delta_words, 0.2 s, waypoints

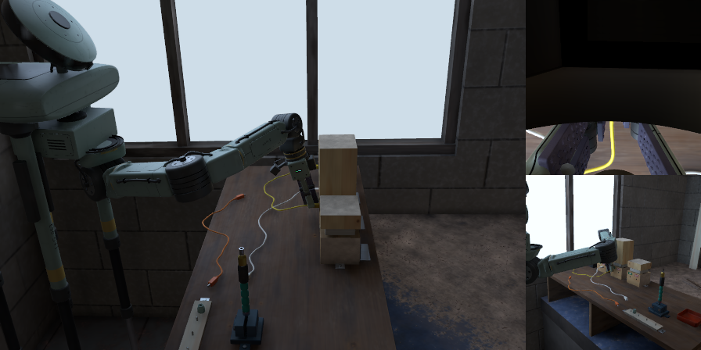R 109 706 1373, 26 97 -2, -7 0 -100, 11. Base. Camera 768, -2 41 91, 100 5 0

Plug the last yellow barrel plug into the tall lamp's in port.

R right 11 down 1 near 2 tipright 1 close 11 B500500500
